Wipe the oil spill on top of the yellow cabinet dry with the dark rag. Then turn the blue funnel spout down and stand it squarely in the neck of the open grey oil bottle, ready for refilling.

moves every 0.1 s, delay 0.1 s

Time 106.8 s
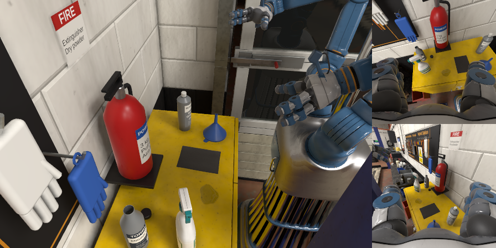C541 R558589500434507425425501566115t500428616i515570617m485570617e663566514 L556592374414550514525515596114t500572616i515429617m485429617e668570407

hold
R499500500
R494501499500501499500
R486503498499502496500
R477506496498503494500
R469510494497505492500
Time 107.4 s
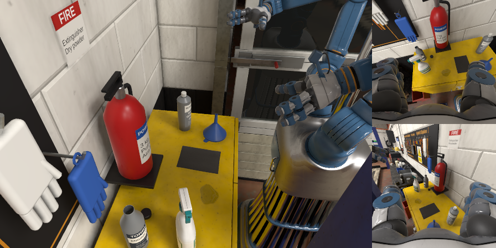C541 R555589500434508426426503567115t500428616i515570617m485570617e661566515 L556592374414550514525515596114t500572616i515429617m485429617e668570407

R461513492496507490500
R455517489495508488500
R450521486493509486500
R447526481492511484500
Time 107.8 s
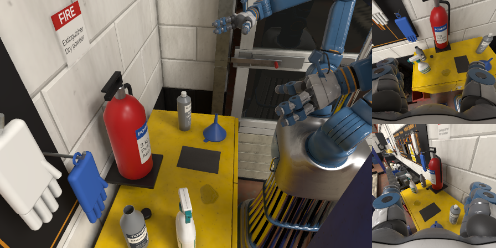C541 R540594497429513430432516572115t500428616i515570617m485570617e649565518 L556592374414550514525515596114t500572616i515429617m485429617e668570407

R445530477492512482500
R446535471491513481500
R449540467490514480500e447511501
R454545463489514479500e446516499
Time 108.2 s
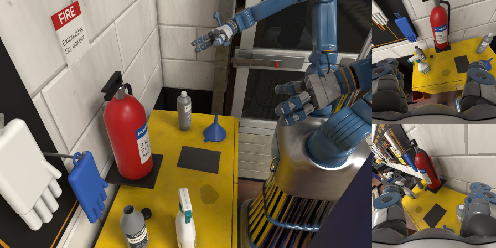C541 R514609486423526441455543578115t500428616i515570617m485570617e627567520 L556592374414550514525515596114t500572616i515429617m485429617e668570407

R461550461489515478500e447519495
R469553456490516476500e448522491
R477555455490516476500e450524488
R486555455491516476500e453526486
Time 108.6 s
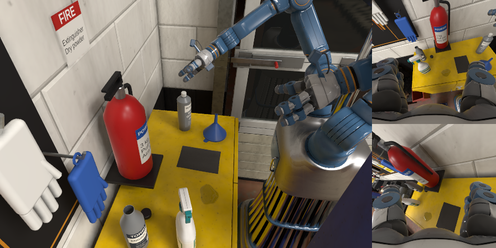C541 R495631469423543452491566575115t500428616i515570617m485570617e604575519 L556592374414550514525515596114t500572616i515429617m485429617e668570407

R495556457493516475500e457528485
R502553459494515476500e462528483
R510550461495514477500e467528482
R515545465496513479500e473527483
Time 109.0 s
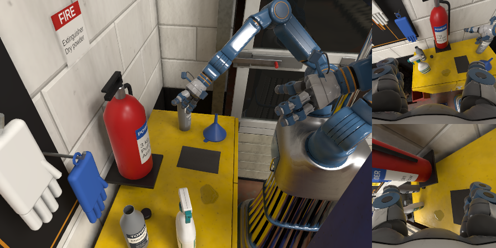C541 R492655450434565463533570563115t500428616i515570617m485570617e584588512 L556592374414550514525515596114t500572616i515429617m485429617e668570407

R518540470498511481500e477525484
R518533475499509484500e481522486
R517526480500507487500e486518488
R515521484500506489500e489515490
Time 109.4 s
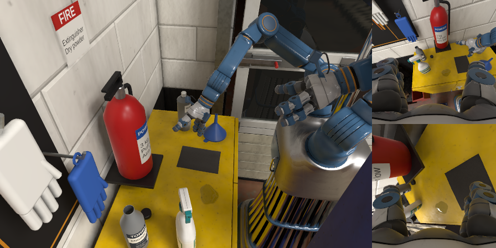C541 R499673436449581470563558552115t500428616i515570617m485570617e573599506 L556592374414550514525515596114t500572616i515429617m485429617e668570407

R511514489500504492500e493510493
R506507495500502496500e497505497
R502502499
hold
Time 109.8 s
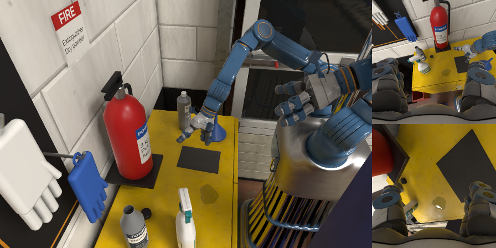C541 R503680431458587473573550547115t500428616i515570617m485570617e570604502 L556592374414550514525515596114t500572616i515429617m485429617e668570407

hold
R500501500
R500511500t500505500i500494500m500494500
R501522500t500511500i500488500m500488500
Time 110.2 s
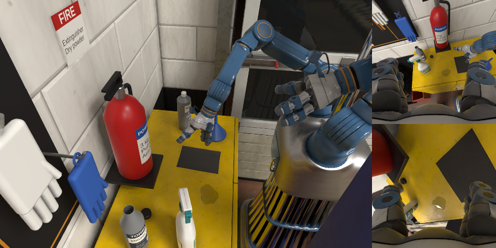C541 R503680431458587473573550547115t500428616i515570617m485570617e570604502 L556592374414550514525515596114t500572616i515429617m485429617e668570407

R500533500t500511500i500489500m500489500
R500538500t500510499i500490499m500490499
R501536500t500510499i500490499m500490499
R501529500500499500500t500511500i500489500m500489500
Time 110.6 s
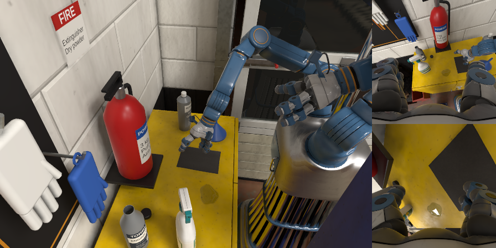C541 R503694431458587473573550547096t500439616i515558618m485558618e567610500 L556592374414550514525515596114t500572616i515429617m485429617e668570407

R501520500i500494500m500494500
R500512500t500507500i500494500m500494500
R500509500t500501500i500498500m500498500
R500508500t500501500
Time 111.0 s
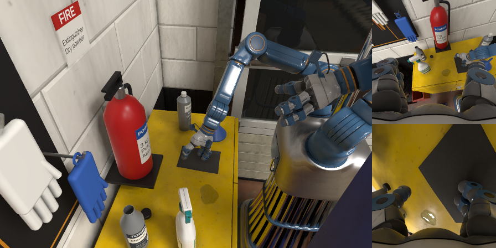C541 R504704431458587473572550548077t500450616i515549617m485549617e564614498 L556592374414550514525515596114t500572616i515429617m485429617e668570407

Rt500512499i500490500m500490500
Rt500502500i500498500m500498500
Rt500506500i500494500m500494500
Rt500497500i500503500m500503500
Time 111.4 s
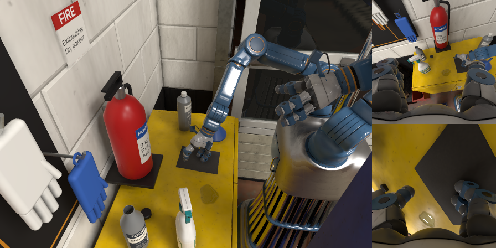C541 R504705431458587473572550548065t500456616i515543617m485543617e564615498 L556592374414550514525515596114t500572616i515429617m485429617e668570407

R500501500
R500501498m500505500
R500501487i500504500
R500502473i499504500m500504500
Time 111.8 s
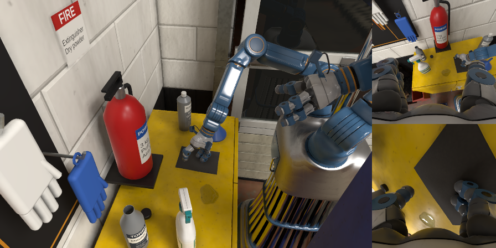C541 R503705430458587473572550548067t500454616i516544617m485544617e564616497 L556592374414550514525515596114t500572616i515429617m485429617e668570407

R499502460i499504500m499504500
R499503452i499504500
R499503450m499504500
R501504450
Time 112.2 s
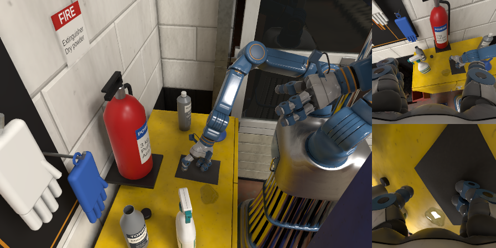C541 R503705418459587473572550548069t500453616i516545617m485545617e562620486 L556592374414550514525515596114t500572616i515429617m485429617e668570407

R502504450
R503504450
R505503451m498504501
R510503456i499504501
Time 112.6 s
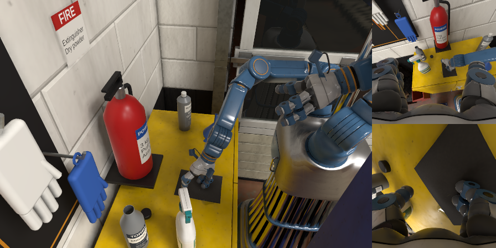C541 R503705394459587473573549548070t500453616i516545617m485545617e563628468 L556592374414550514525515596114t500572616i515429617m485429617e668570407

R520504472
R528504490
R528503508i498504501
R521504521
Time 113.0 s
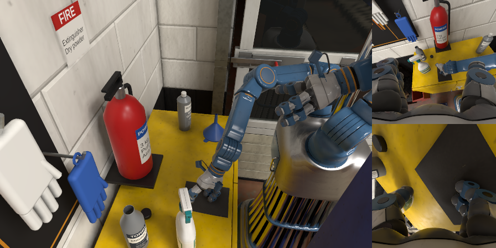C541 R510705381458587473572550548069t500453616i516545617m485545617e566628459 L556592374414550514525515596114t500572616i515429617m485429617e668570407

R503504525
R485504521
R474504506i502506500m501506501
R472504491m502505501
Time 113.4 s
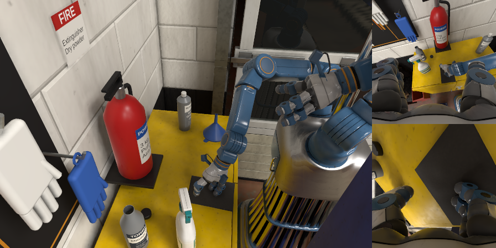C541 R513705390458587472572550547069t500453616i512544618m482545617e565622466 L556592374414550514525515596114t500572616i515429617m485429617e668570407

R483505478i503505500m502504500
R498505473i502503500m502503500
R515505482
R527505496i499502500m499502500
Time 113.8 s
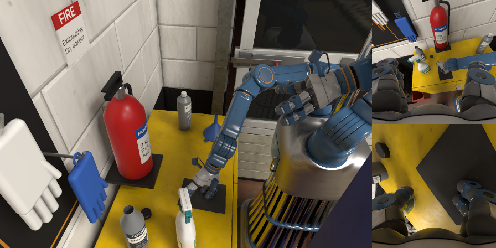C541 R506705383459587473573549548072t500453616i517547617m486547618e566631459 L556592374414550514525515596114t500572616i515429617m485429617e668570407

R527504513
R518504525i498503501
R498504524m499505501
R480504516i500504501
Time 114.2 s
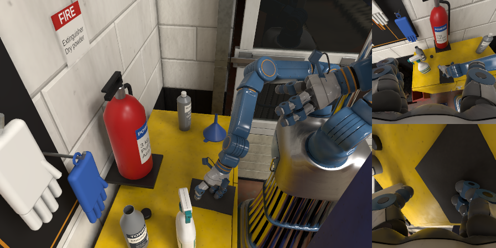C541 R515705386458586473572550548069t500453616i515545617m485545617e566622463 L556592374414550515525515596114t500572616i515429617m485429617e668570407

R472504502
R473504487i502504500
R487505477
R504505474m501503500
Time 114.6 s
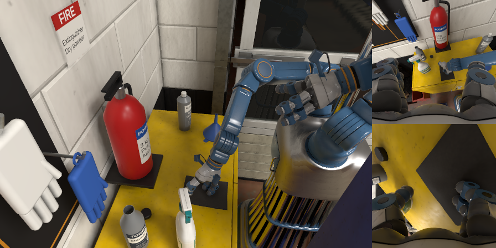C541 R506705387459587473573549548071t500453616i515547618m484547618e565628463 L556592374414550514525515596114t500572616i515429617m485429617e668570407

R519505485m499502500
R528505501
R524504517i498503500m497504500
R513504526
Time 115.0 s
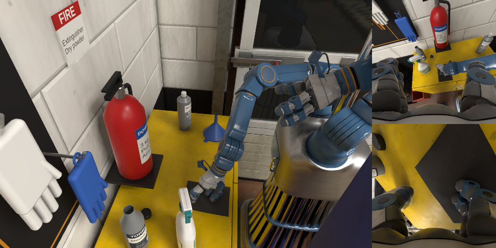C541 R512705382458587473572550548069t500453616i517545617m486544617e567626460 L556592374414550514525515596114t500572616i515429617m485429617e668570407

R493504523m498505500
R477504512m500506500
R471504496
R475504483
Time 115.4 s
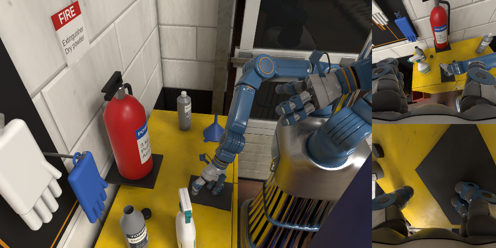C541 R511705390458587472573550547070t500453616i513545617m482545617e565623466 L556592374414550514525515596114t500572616i515429617m485429617e668570407

R492504476m502503500
R510505477i501502501
R523504489
R529504505m498503501
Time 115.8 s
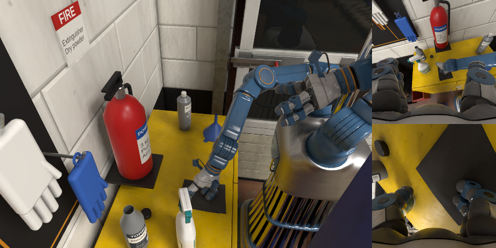C541 R507705382459587473573549548071t500453616i517546617m487547617e566630458 L556592374414550514525515596114t500572616i515429617m485429617e668570407

R521504521m498503501
R507504528i498505500m498504501
R488504521
R474504508
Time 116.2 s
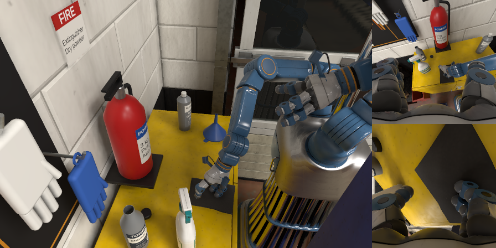C541 R515705388458586472572550547068t500453616i514544618m484544617e566621464 L556592374414550515525515596114t500572616i515429617m485429617e668570407

R472504491i502505500
R478504479m502504501
R497505476m502503501
R515505480
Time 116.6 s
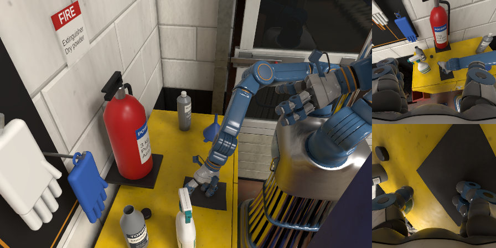C541 R505705386459587473573549548071t500453616i515547617m485547617e565629461 L556592374414550514525515596114t500572616i515429617m485429617e668570407

R526505493i499502501
R528504510m498504500
R517504523i498503501m497505500
R501504528
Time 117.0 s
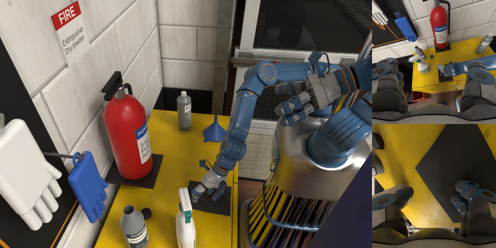C541 R512705382458587473572550548069t500453616i516545617m487544618e567624460 L556592374414550514525515596114t500572616i515429617m485429617e668570407

R484504518i500505500m499506500
R473504503
R473504486
R482505476i502504500m502504500
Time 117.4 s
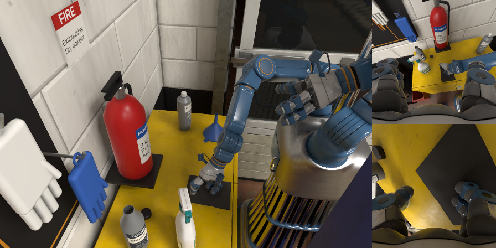C541 R509705390459587473573550547070t500453616i514546618m483546617e565624465 L556592374414550514525515596114t500572616i515429617m485429617e668570407

R502505477
R518505483i500502500m500502500
R517505490i499502500
hold
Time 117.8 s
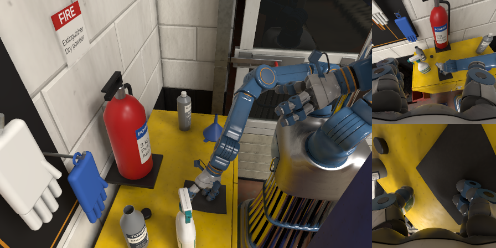C541 R508705381459587473573549548070t500453616i517546617m487546617e567629458 L556592374414550514525515596114t500572616i515429617m485429617e668570407

R502504498i498503501m498503501
Rm497504501
R503504500i497503501
R513504507m496504501
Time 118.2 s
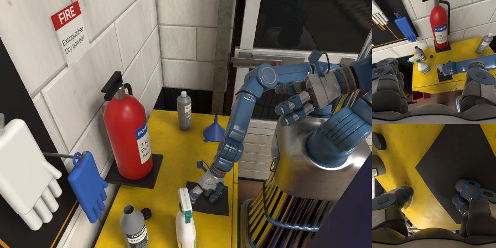C541 R510705381458587473572550548070t500453616i517545617m487545617e567628458 L556592374414550514525515596114t500572616i515429617m485429617e668570407

R521504517i497504500
R511504525
R495504526i499506500m499507500
R480504514
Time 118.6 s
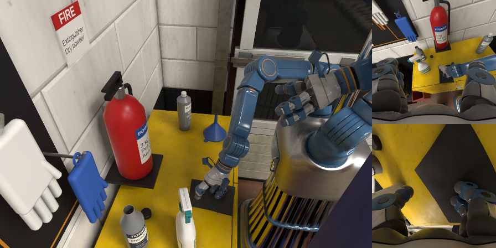C541 R515705386458586472572550548068t500453616i513544617m482544618e566621463 L556592374414550515525515596114t500572616i515429617m485429617e668570407

R471504499i502506500m502507500
R474504491m503506500
R482505491i503503500m504504500
R489505511
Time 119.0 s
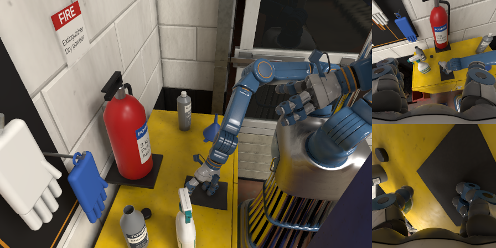C541 R506705388459587473573549548072t500453616i513548617m482548617e565627464 L556592374414550514525515596114t500572616i515429617m485429617e668570407

R493505533i502501501m503502501
R494505546m503502501
R497505549i503502501
R498505549m503503500
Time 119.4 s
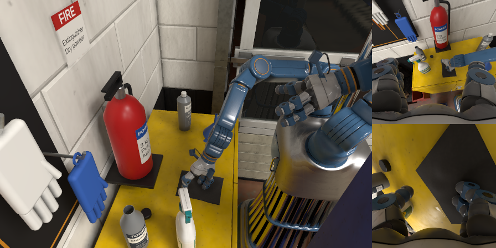C541 R503705396459587473573550547070t500453616i514546617m484546617e563625472 L556592373414550515525515596114t500572616i515429617m485429617e668570407

R499504549m503504500
R500504550m503505500
R501504548i502505500
R501504538
